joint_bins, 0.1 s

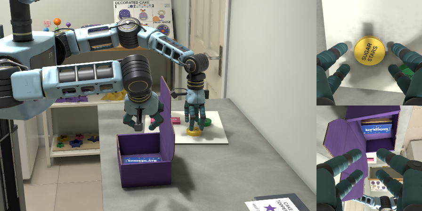R joints 119 60 -113 81 -38 84 11, 506 -252 225, -5 64 -77, -99 -10 -3, 20, tips 19 -18 131, 19 18 131, -19 18 131, -19 -18 131. L joints 103 21 -123 59 -64 74 139, 600 181 52, -1 0 -100, -31 95 0, 62, tips 19 39 131, 19 -39 131, -19 -39 131, -19 39 131. Torso joints 694. Base. Camera 736 -1365 679, -16 93 -34, 99 17 0

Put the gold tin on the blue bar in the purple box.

128 128 128 128 128 128 128 46 128 128 128 128 128 128 128 128 128 128 128 128 128 128 128 128 128 128 128 143 128 128 128 128 128 128 128 128 128 128 128 128 128 128 128 128
